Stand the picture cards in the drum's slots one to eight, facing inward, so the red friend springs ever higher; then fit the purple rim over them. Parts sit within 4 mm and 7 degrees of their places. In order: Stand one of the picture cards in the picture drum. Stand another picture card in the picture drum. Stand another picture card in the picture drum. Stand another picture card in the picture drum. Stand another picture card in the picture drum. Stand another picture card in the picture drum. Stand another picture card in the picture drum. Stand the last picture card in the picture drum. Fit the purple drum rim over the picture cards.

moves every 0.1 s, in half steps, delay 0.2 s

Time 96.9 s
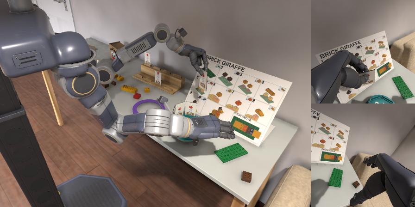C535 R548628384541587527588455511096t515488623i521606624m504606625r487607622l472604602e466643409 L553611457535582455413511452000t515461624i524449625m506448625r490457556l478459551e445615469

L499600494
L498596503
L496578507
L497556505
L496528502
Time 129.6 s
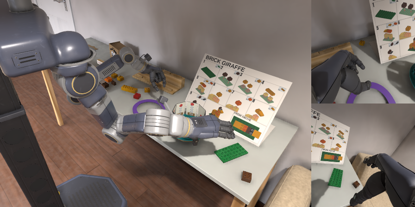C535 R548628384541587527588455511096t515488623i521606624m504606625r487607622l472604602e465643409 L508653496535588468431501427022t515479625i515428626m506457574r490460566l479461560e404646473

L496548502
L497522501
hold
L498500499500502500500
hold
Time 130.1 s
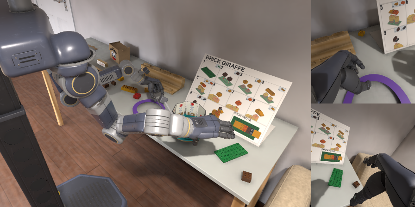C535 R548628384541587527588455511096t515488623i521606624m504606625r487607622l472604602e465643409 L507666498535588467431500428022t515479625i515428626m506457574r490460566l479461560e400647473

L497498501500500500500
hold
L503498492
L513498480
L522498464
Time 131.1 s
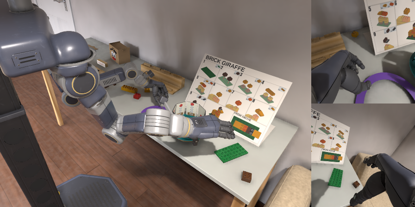C535 R548628384541587527588455511096t515488623i521606624m504606625r487607622l472604602e465643409 L514666487534588467431500428022t515479625i515428626m506457574r490460566l479461560e405646472

hold
L497498501
hold
L500510496
L507528485500498500500
L506536483
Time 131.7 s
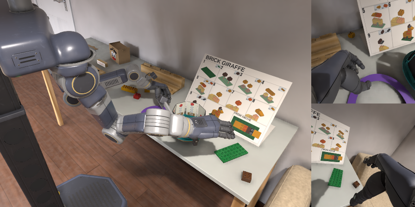C535 R548628384541587527588455511096t515488623i521606624m504606625r487607622l472604602e465643409 L516666485534588467431500428022t515479625i515428626m506457574r490460566l479461560e405645471

L501530491
L498522499
L497514501
L497506501
L497504501
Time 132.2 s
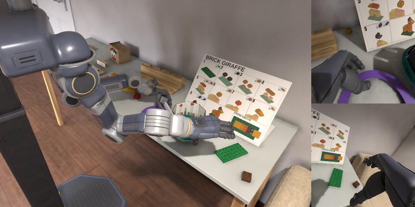C535 R548628384541587527588455511096t515488623i521606624m504606625r487607622l472604602e465643409 L517674482534588467431500427022t515479625i515428626m506457574r490460566l479461560e404646471

hold
hold
Lt499495500i499506500
hold
L497504501t499494500i500506500
Lt500495500i501507500
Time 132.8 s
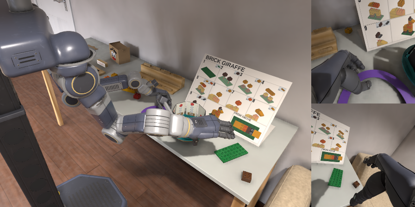C535 R548628384541587527588455511096t515488623i521606624m504606625r487607622l472604602e465643409 L517674483535588467431500427018t516476625i515430626m506457574r490460566l479461560e404646471

Lt500495500i501508500
Lt499494500i500507500
Lt499494499i500507499
Lt499496499i501508499
Lt499492498i501509498m500500499l500500499
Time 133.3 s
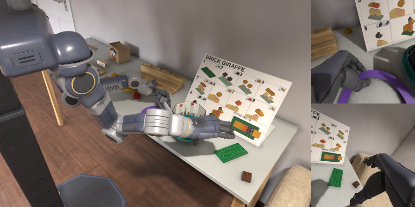C535 R548628384541587527588455511096t515488623i521606624m504606625r487607622l472604602e465643409 L517674483535588467431500427009t516472625i515439626m506456574r490460566l479461560e404646471

Lt500485496i502515495m500500497r500500497l501500497
Lt501479493i503520492
Lm500500497r500500497l501499497
Lt501479493i504520492m500500497r500500497l501500497
Lm500500497l501500498
Lm500500497r500500497l500500498
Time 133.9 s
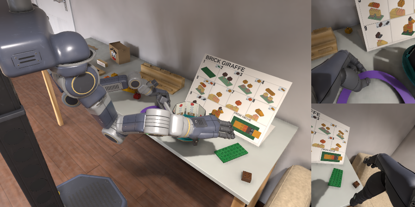C535 R548628384541587527588455511096t515488623i521606624m504606625r487607622l472604602e465643409 L517674483535588467431500427007t516471624i516441626m506456570r490460562l479461556e404646471

hold
Lm500500497r500499497l500500498
L497492501
L497472501m500500497r500499498l500499498
L498442499t503482495i500517493m500500497
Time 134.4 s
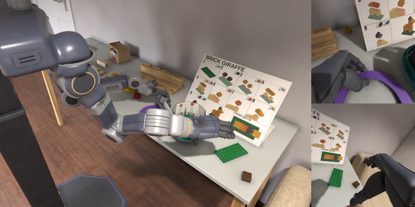C535 R548628384541587527588455511096t515488623i521606624m504606625r487607622l472604602e465643409 L517673483534588467431500427007t516470624i519441626m506456566r490460558l479461553e404646471

L498416499t504488497i499512495m500499498r499499498
L498402499t505490498i498510497m500499498l500499499
L497396501t505488497r500499499
L500396500t503487497r500498499l500499499
L505396496t502486496i502513495
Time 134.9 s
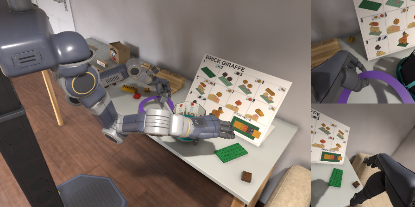C535 R548628384541587527588455511096t515488623i521606624m504606625r487607622l472604602e465643409 L517652482535588468431500427008t517471625i515440626m506455562r490459556l478459551e411643471

L518408483t501484496i503515495
L542430463499500502500t500487496i502513495
L562458447t500489497i501510497
L573482437499500502500i501510497
L577496435499498502500t501488497i502511497
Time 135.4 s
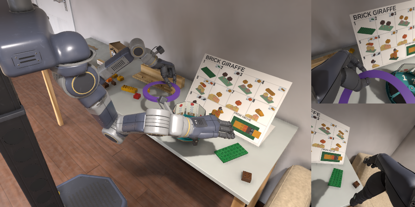C535 R548628384541587527588455511096t515488623i521606624m504606625r487607622l472604602e465643409 L526631475534588467431499427008t517471625i516440626m506455562r490457555l478458551e428634470

L577498435497498501500t501486497i502513496
L575502436497500501500t502484496i503515495
L571510440497500501500t502483495i503517494
L554522456t502481494i503519493
L528536475t502479493i503521492
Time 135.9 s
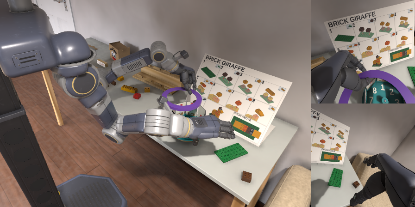C535 R548628384541587527588455511096t515488623i521606624m504606625r487607622l472604602e465643409 L547632458532588466432496427008t517470625i516440626m506455562r490457555l478458551e441620464

L508534491
L499516497t501482494i502518493
Lt502488497i500513496
Lt502490497i500511496
hold
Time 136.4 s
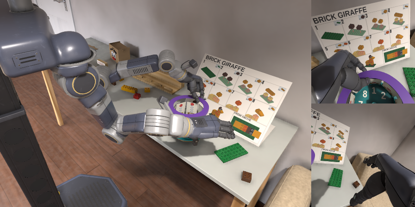C535 R548628384541587527588455511096t515488623i521606624m504606625r487607622l472604602e465643409 L551638454532588466432496427008t516470625i515440626m506455562r490457555l478458551e442618463

L498504503500498500500
L500512504501496498500i501510497
L500518504502498497500
L499516502
L496512502
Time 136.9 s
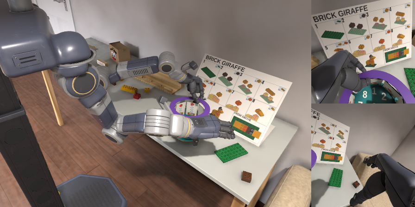C535 R548628384541587527588455511096t515488623i521606624m504606625r487607622l472604602e465643409 L552640455534588467433498426008t517471625i515440626m506455562r490457555l478458551e441619463

L497508501
L497506501500498500500
L497504501
L496502500
hold
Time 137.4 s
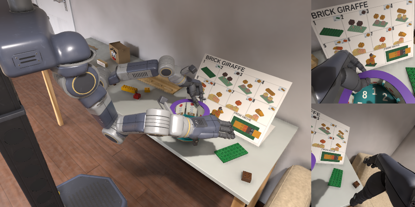C535 R548628384541587527588455511096t515488623i521606624m504606625r487607622l472604602e465643409 L552643455534588467434498425008t517471625i515440626m506455562r490457555l478458551e441620463

L497500501
hold
hold
L497496501502500501500t501494499i501505499
Lt501500500i500501500
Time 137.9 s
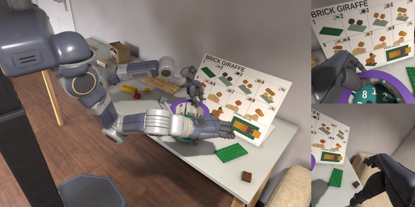C535 R548628384541587527588455511096t515488623i521606624m504606625r487607622l472604602e465643409 L552644455534588467434498425008t517471625i515440626m506455562r490457555l478458551e441620463

L498498499502500501500t500502500i500499500
L498494499502500504500t500503500i500497500
L497476501t500503500i499496500
L496454500t499507499i499490499m500500502r500501502l500501501
L492430495i499490499m500501507r500502506l501502505
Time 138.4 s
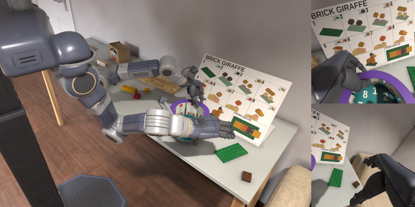C535 R548628384541587527588455511096t515488623i521606624m504606625r487607622l472604602e465643409 L552641455532590469434498425013t517474625i515437626m506455562r490457555l478458551e442618462

L485412486t499503499i500493499m500501505r500501504l500501504
L472414473t499500500m500501507r500503504l501502504
L461424464m500500505r500501505l501501504
L463442465m500500505
L472458473l500499503
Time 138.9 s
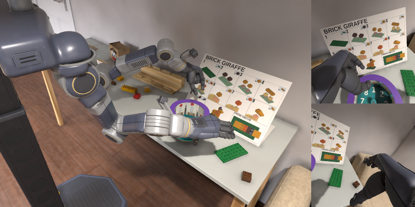C535 R548628384541587527588455511096t515488623i521606624m504606625r487607622l472604602e465643409 L547621450532589469434498425022t515479624i515428625m506457571r490460562l479461556e444614459

L484478485m500500502r500500502l500500501
Ll500500501
hold
hold
hold
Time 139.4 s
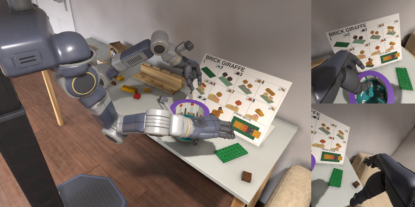C535 R548628384541587527588455511096t515488623i521606624m504606625r487607622l472604602e465643409 L543616446532590469434498425022t515479624i515427625m506457574r490460566l479461559e445613457

hold
hold
hold
hold
hold
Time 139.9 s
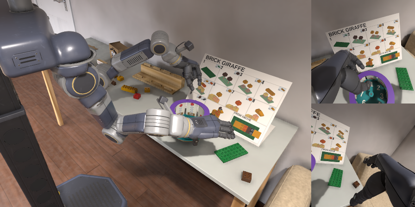C535 R548628384541587527588455511096t515488623i521606624m504606625r487607622l472604602e465643409 L543616446532590469434498425022t515479624i515427625m506457574r490460566l479461559e445613457

hold
hold
hold
hold
hold
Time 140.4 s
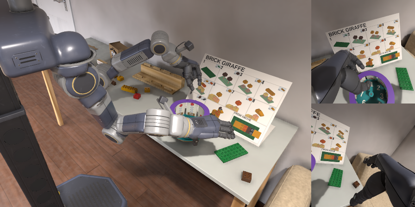C535 R548628384541587527588455511096t515488623i521606624m504606625r487607622l472604602e465643409 L543616446532590469434498425022t515479624i515427625m506457574r490460566l479461559e445613457

done
